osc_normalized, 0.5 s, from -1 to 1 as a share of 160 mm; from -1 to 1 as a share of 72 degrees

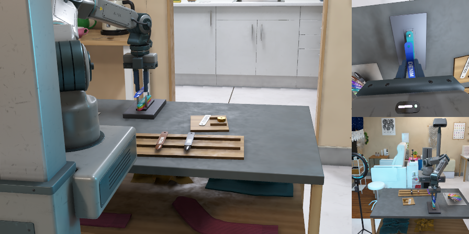R 707 -7 89, -1 0 -100, -2 -100 0, 19. Base. Camera -912 -427 508, 94 17 -30, 18 -98 -2

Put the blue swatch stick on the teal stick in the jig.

[0.096, -0.016, -0.013, 0.000, 0.000, 0.000, 0.82, 0.000, 0.000, 0.000]
